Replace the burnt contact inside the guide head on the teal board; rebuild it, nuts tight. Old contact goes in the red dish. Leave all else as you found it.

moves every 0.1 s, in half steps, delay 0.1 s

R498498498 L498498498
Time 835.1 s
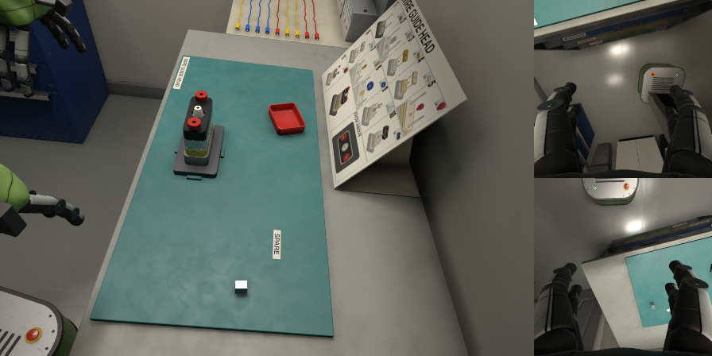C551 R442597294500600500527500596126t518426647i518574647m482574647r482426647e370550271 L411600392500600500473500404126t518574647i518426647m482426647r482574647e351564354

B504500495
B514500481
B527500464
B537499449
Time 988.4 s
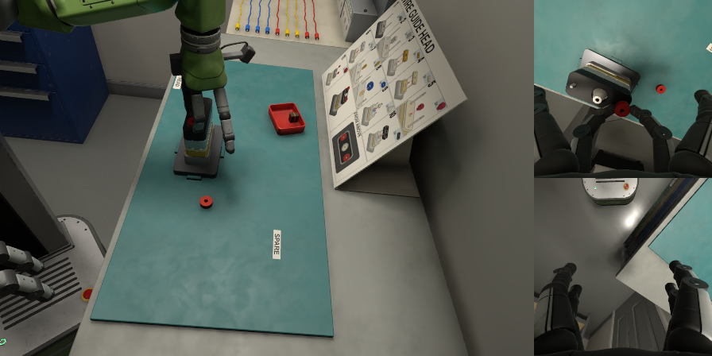C551 R434597279500600500580500560126t518426647i518574647m482574647r482426647e363550305 L484610375499600500527500404126t519598631i518396628m482482649r482517649e409562382

L494500487500598500500
L495500493498560500500
hold
hold
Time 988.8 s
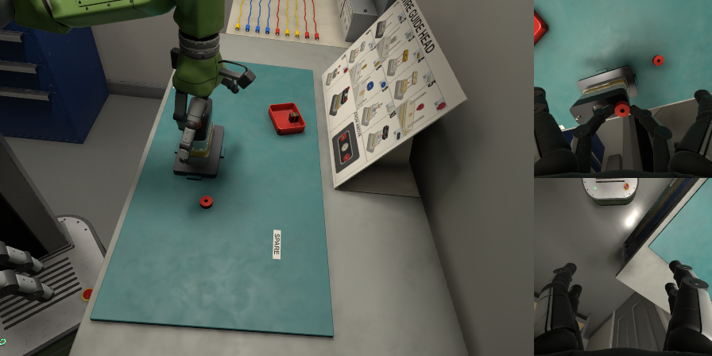C551 R434597279500600500580500560126t518426647i518574647m482574647r482426647e363550305 L484610372499600500461500408126t519598631i518396628m482482649r482517649e409561381

L496500500500500498500
hold
hold
L498500500500498500500m500498500r500504500
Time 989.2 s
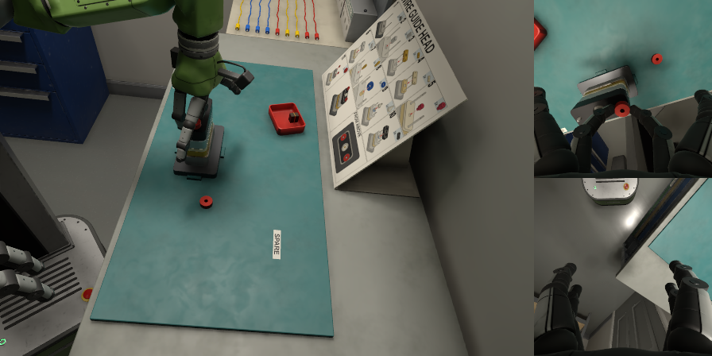C551 R434597279500600500580500560126t518426647i518574647m482574647r482426647e363550305 L484610372500600500459500409126t519598631i518396628m482482649r482517649e408561381

Lm500496500r500507500
Lm500495500r500509500
Lm500497500r500505500
L496498500m500499499r500500499
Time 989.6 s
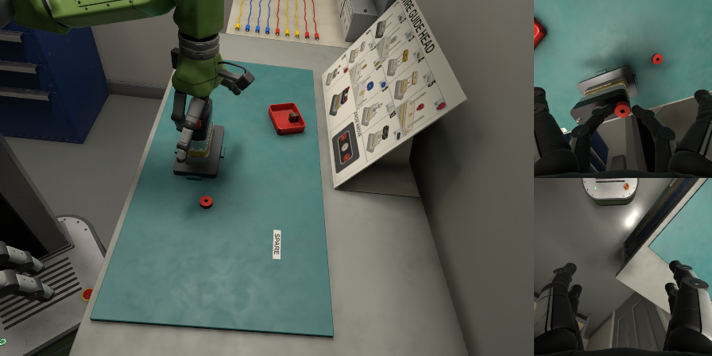C551 R434597279500600500580500560126t518426647i518574647m482574647r482426647e363550305 L484610372499600500460500409126t519598631i518396628m482478649r482523649e409561381

Lm500500498
hold
Lr500499499
hold
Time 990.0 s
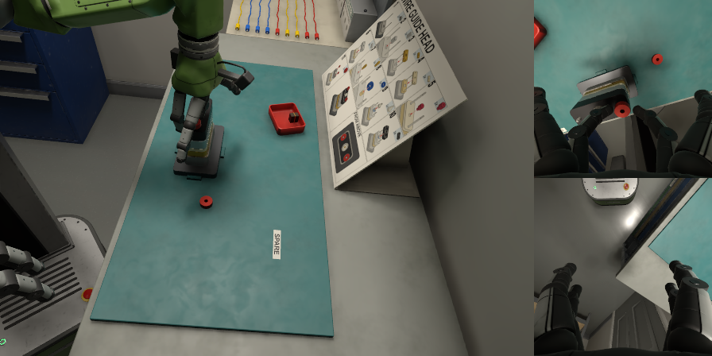C551 R434597279500600500580500560126t518426647i518574647m482574647r482426647e363550305 L484610372500600500460500408126t519598631i518396628m482478647r482523647e408561381

hold
L499492506500460500500m500500499
L499488512500418500500
L500490518500392500500
L496494519500384500500
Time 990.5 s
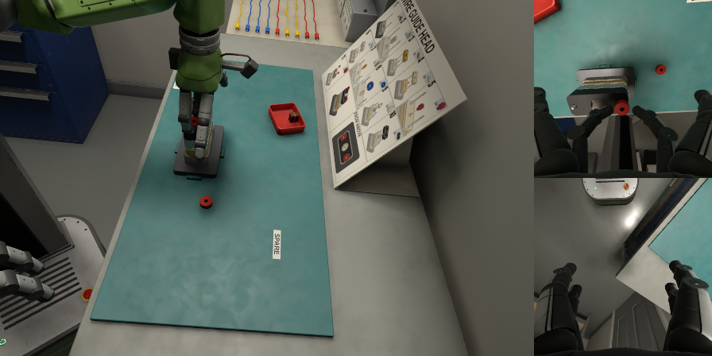C551 R434597279500600500580500560126t518426647i518574647m482574647r482426647e363550305 L484609374499600500497500400126t519598631i518396628m482478647r482523647e409562382

L490496519500382500500
L488498516502382500500
L483498512502380502500
L481498510500380502500e492512501
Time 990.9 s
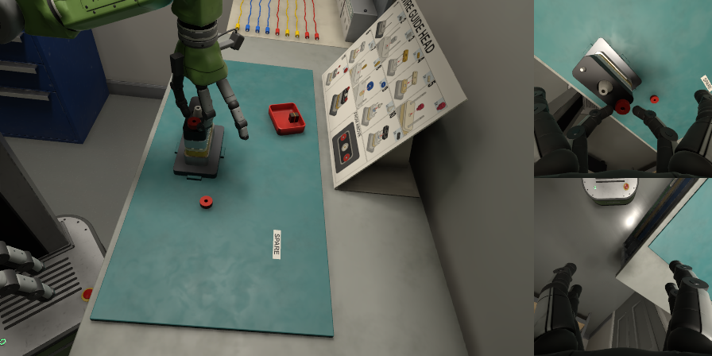C551 R434597279500600500580500560126t518426647i518574647m482574647r482426647e363550305 L483609377500600500575500434126t519598631i518396628m482478646r482523647e409566382

L481498506500380500500e488504501
L480498502502380500500e486498500
L480498498500380500500e486496500
L479500494500380502500e486498500
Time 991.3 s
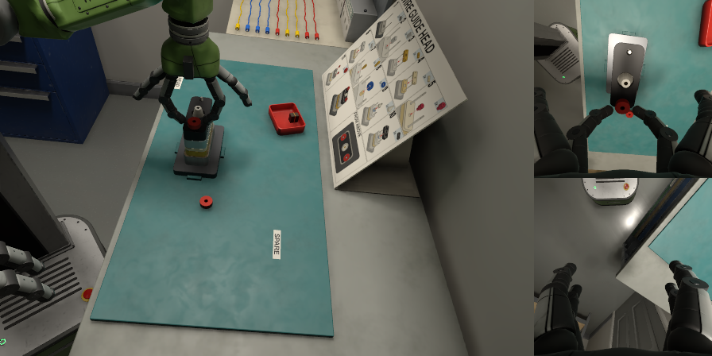C551 R434597279500600500580500560126t518426647i518574647m482574647r482426647e363550305 L479608378500600500599500516126t519598631i518396628m482478646r482523647e406568383

L481500492500380502500e490500499
L484498488500380500500e492500499
L486498485500380500500e494500499
L490498483500380500500e498500498
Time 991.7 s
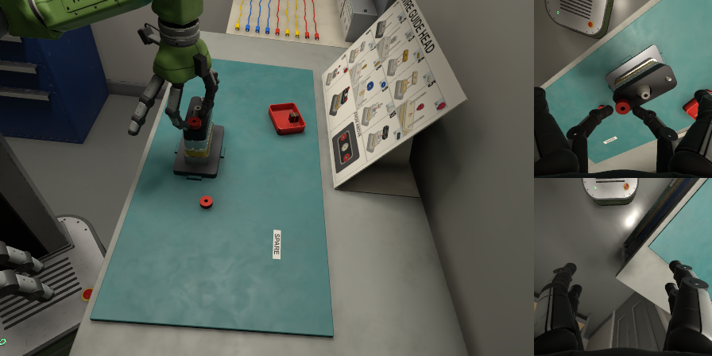C551 R434597279500600500580500560126t518426647i518574647m482574647r482426647e363550305 L476609376500600500551500586126t519598631i518396628m482478646r482523647e402568383

L494498483500380500500e504498498
L498498482500380500500e508498497
L502498484500380500500e512498497
L506500485500380500500e516500496
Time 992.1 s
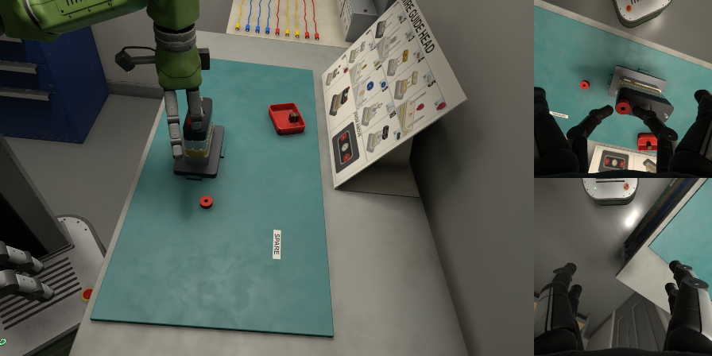C551 R434597279500600500580500560126t518426647i518574647m482574647r482426647e363550305 L475609373500600500466500594126t519598631i518396628m482478646r482523647e402568382

L511498487500380500500e518502496
L511498489498380500500e520502496
L513500492498380500500e518500498
L514502498500382500500e516500498
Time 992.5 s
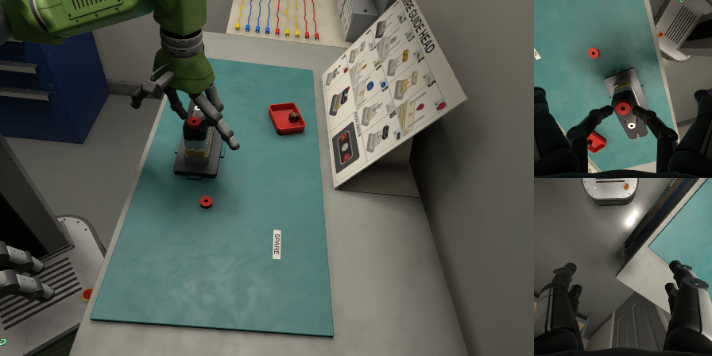C551 R434597279500600500580500559126t518426647i518574647m482574647r482426647e363551305 L478609370499600500406499534126t519598631i518396628m482478646r482523647e405568381

Re502498500 L514504500502388498500e518508498
L512506503502402498500
L506502503500440498500
hold
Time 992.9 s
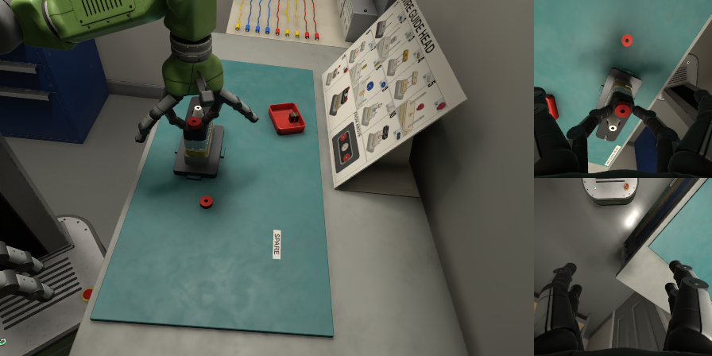C551 R434597279500600500580500560126t518426647i518574647m482574647r482426647e363550305 L482610370499600500408499460126t519598631i518396628m482478646r482523647e409569381

hold
L496498500500500500500
hold
hold
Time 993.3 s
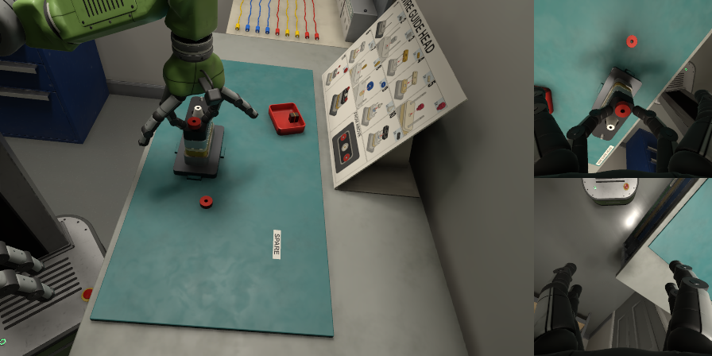C551 R434597279500600500580500560126t518426647i518574647m482574647r482426647e363550305 L482610370499600500410499456126t519598631i518396628m482478646r482523647e409570381

Lm500509500r500492499
Lm500510500r500489499
Lm500509500r500490500
Lm500511499r500490500
L496500500m500512499r500489499
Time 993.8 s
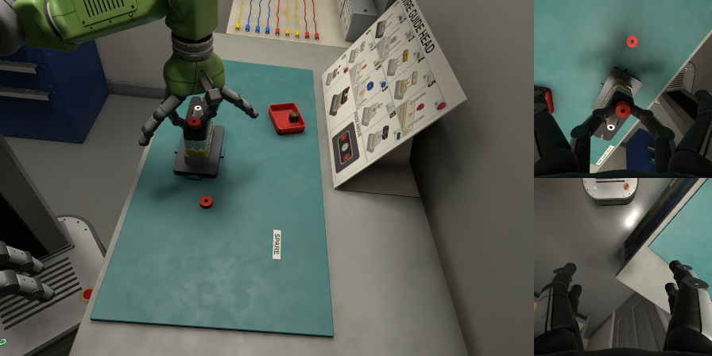C551 R434597279500600500580500560126t518426647i518574647m482574647r482426647e363550305 L482610370499600500410500456126t519598631i518396628m482482648r482519648e409570381

Lm500512498r500487498
hold
hold
Lm500513496
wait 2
L490502499498542500500
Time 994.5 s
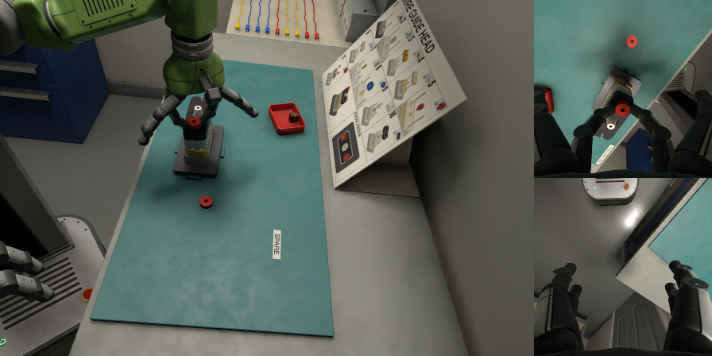C551 R434597279500600500580500560126t518426647i518574647m482574647r482426647e363550305 L482610370500600500410500456126t519598631i518396628m482482649r482518650e409570381

L484502498498584500500
L480504498500608500500
L478504501500616500500
Re502502500 L476502505498620500500e474476505
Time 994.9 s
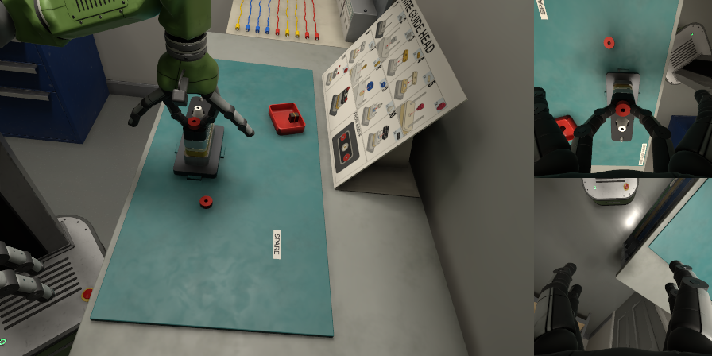C551 R434597279500600500580500559126t518426647i518574647m482574647r482426647e363550305 L479610370500600500401499514126t519598631i518396628m482482649r482518650e406568381

Re502504500 L479502510498622500500e476478505
L482504514500622500500
L486504516500622500500e486500504
L488502518500620500500e494506503
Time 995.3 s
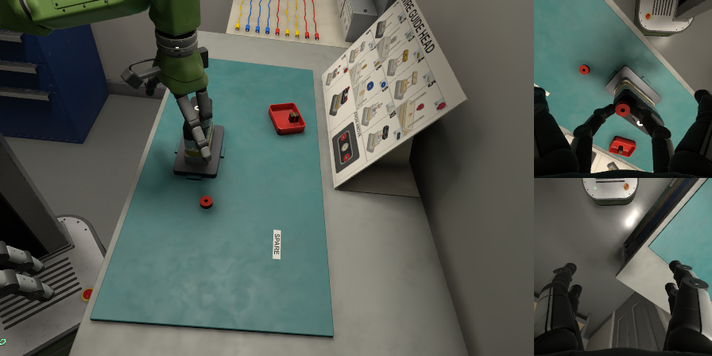C551 R434597279500600500580500560126t518426647i518574647m482574647r482426647e363551305 L476610372500600500448500586126t519598631i518396628m482482650r482518650e401564382

L492502519500620500500e498506502
L498502520500622502500e500502502
L502502520500622502500e506500501
L504504518500620500500e508500501
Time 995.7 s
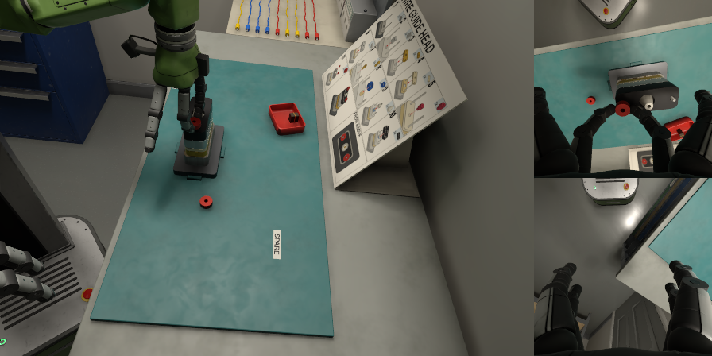C551 R434597279500600500580500560126t518426647i518574647m482574647r482426647e363551305 L475610376500600500533500594126t519598631i518396628m482482650r482518650e400564382

L508504515500620500500e510498501
L512502513500622500500e514498500
L513502509500622500500e518500500
L515502504500620500500e518500500
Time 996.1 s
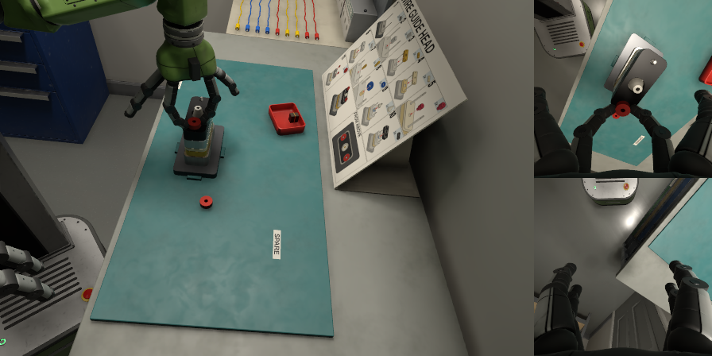C551 R434597279500600500580500560126t518426647i518574647m482574647r482426647e363551305 L478610379500600499594500535126t519598631i518396628m482482649r482518650e402564383

L516502500500620500500e520498500
L516502496500622500500e518498498
L513502492502622498500e516496498
L511502489500622498500e514500496
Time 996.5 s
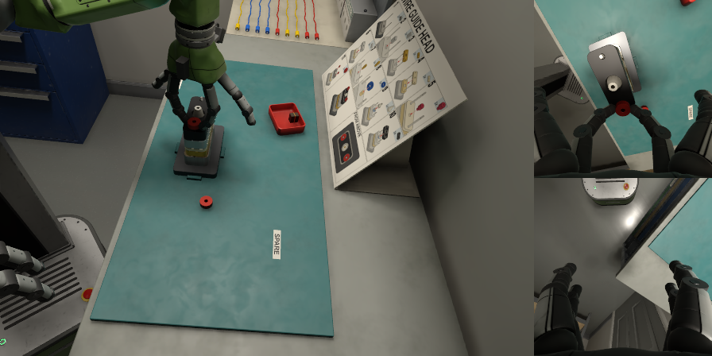C551 R434597279500600500580500560126t518426647i518574647m482574647r482426647e363551305 L482610378499600499586500450126t519598631i518396628m482482649r482518650e407563383

L508504485500620500500e512498497
L506504483500620500500e509500495
L502502482500620498500
L496502482500614498500e500500496
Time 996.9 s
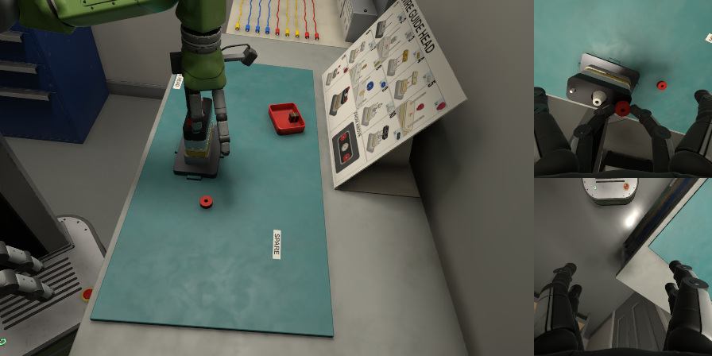C551 R434597279500600500580500559126t518426647i518574647m482574647r482426647e363551305 L484610375499600500517500401126t519598631i518396628m482482649r482518650e409562382

L494502485500598500500
L495502491500560500500
L496502496498524500500
L496502500
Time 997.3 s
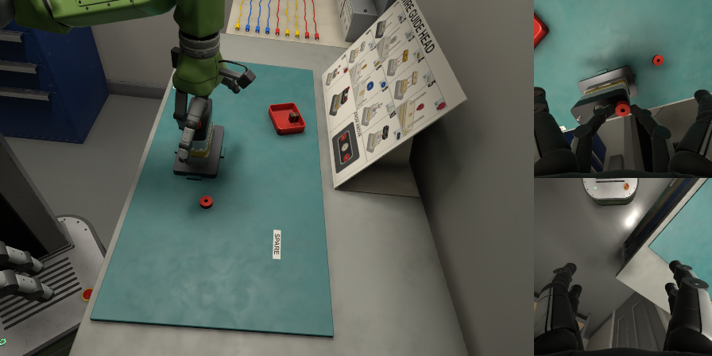C551 R434597279500600500580500560126t518426647i518574647m482574647r482426647e363551305 L484610372499600500461500408126t519598631i518396628m482482649r482518650e409561381

hold
Lm500495500r500502500
Lm500492500r500504500
Lm500490500r500505500
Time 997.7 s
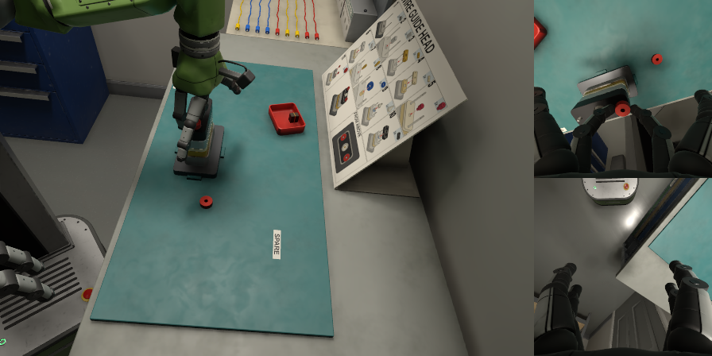C551 R434597279500600500580500560126t518426647i518574647m482574647r482426647e363551305 L484610372499600500460499408126t519598631i518396628m482480649r482519650e409561381

Lm500495500r500503500
Lm500501499r500501499
Lm500504498r500500497
Lm500503498
hold
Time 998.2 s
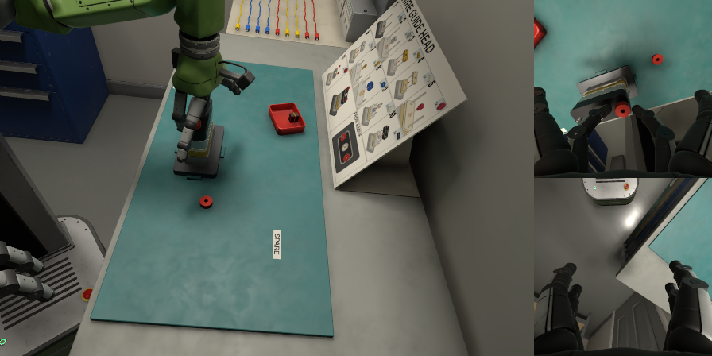C551 R434597279500600500580500560126t518426647i518574647m482574647r482426647e363551305 L484610372499600499460499408126t519598631i518396628m482476649r482522649e409561381

Lm500500499r500501499
hold
hold
L499494506500460500500
L499490512502418500500
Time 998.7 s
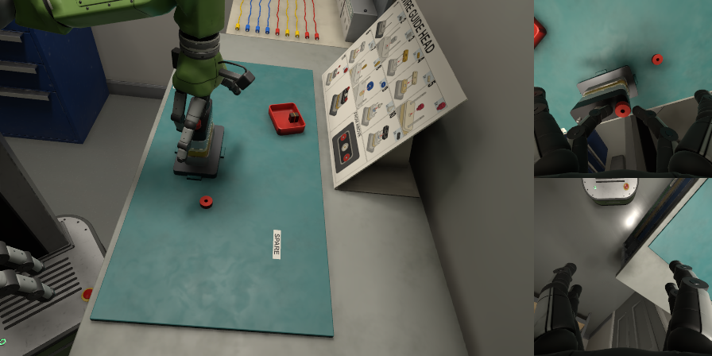C551 R434597279500600500580500560126t518426647i518574647m482574647r482426647e363551305 L484610372499600499462499407126t519598631i518396628m482477647r482523647e409561381

L498490518502392500500
L494494519500384500500
L490498519500380500500
L488498516502380500500
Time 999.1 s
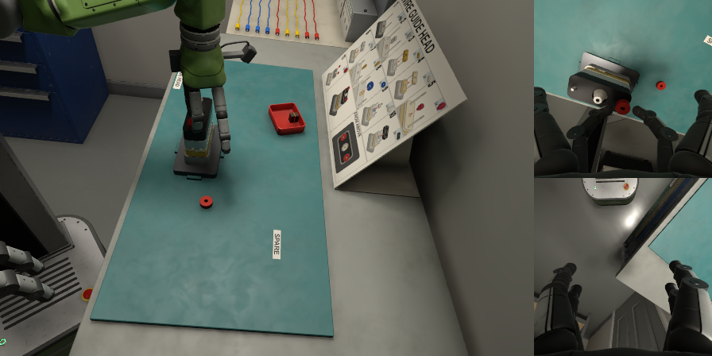C551 R434597279500600500580500560126t518426647i518574647m482574647r482426647e363551305 L484609376499600499540500408126t519598631i518396628m482477647r482523647e409564382

L483498512502382500500
L481498510500382500500e492512501
L479500507500380502500e488502501
L478500503500380502500e488498499
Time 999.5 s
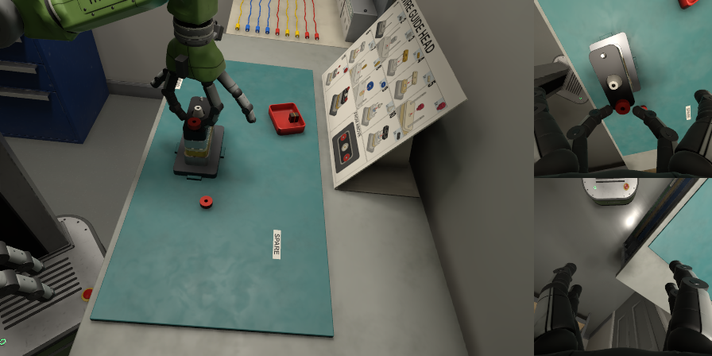C551 R434597279500600500580500560126t518426647i518574647m482574647r482426647e363551305 L481609379500600500596500472126t519598631i518396628m482477647r482523647e407568383

L480500498500380500500e486500500
Re502502500 L481498494500380500500e486498500
L481498490500380502500e490498499
L484498488500380502500e492500499
